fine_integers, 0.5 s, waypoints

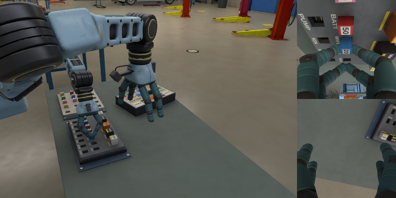R 332 -397 274, 0 0 -100, 0 100 0, 112, tips 19 -66 131, 19 66 131, -19 66 131, -19 -66 131. L 308 -136 48, -14 -43 -89, 95 -32 0, 12, tips 19 13 130, 19 -15 130, -19 -5 126, -19 4 126. Base. Camera -57 -840 599, 61 64 -46, 73 -68 2
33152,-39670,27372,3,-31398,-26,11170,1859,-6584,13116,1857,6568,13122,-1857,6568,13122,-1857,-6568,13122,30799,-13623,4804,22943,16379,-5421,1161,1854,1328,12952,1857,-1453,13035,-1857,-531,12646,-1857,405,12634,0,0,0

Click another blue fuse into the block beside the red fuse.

33172,-39679,27361,3,-31402,-15,11170,1859,-6583,13117,1857,6567,13123,-1857,6567,13123,-1857,-6567,13123,30955,-13747,3092,22927,16385,-5430,32,1858,-1765,10930,1957,3147,9235,-1857,2790,9797,-1857,-2789,9786,9,-14,-1
